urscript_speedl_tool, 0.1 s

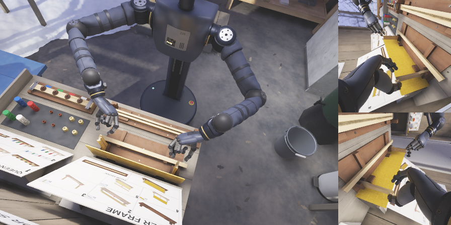R -196 778 315, -24 58 -78, 96 0 -29, 37, tips 15 21 124, 24 73 125, 6 72 125, -10 40 66, -21 39 60. L 125 772 208, -21 71 -67, 95 0 -30, 37, tips 15 -20 124, 24 -72 125, 7 -73 125, -10 -40 66, -21 -40 59. Base. Camera 938, 9 88 47, 99 -10 0

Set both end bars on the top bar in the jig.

speedl(in_tool([0.001, -0.006, 0.057, 0.00, 0.00, 0.00]), a=5) # right
rq_move(159) # right
set_thumb([-0.001, 0.017, 0.000]) # right
set_index([0.000, 0.000, 0.000]) # right
set_middle([0.000, -0.010, 0.000]) # right
set_ring([0.000, 0.000, 0.000]) # right
set_little([0.000, 0.000, 0.000]) # right
speedl(in_tool([0.006, 0.000, 0.058, 0.00, 0.00, 0.00]), a=5) # left
rq_move(158) # left
set_thumb([-0.001, -0.012, 0.000]) # left
set_index([0.000, 0.000, 0.000]) # left
set_middle([0.000, 0.010, 0.000]) # left
set_ring([0.000, 0.000, 0.000]) # left
set_little([0.000, 0.000, 0.000]) # left
set_base([0.000, 0.000, 0.00])
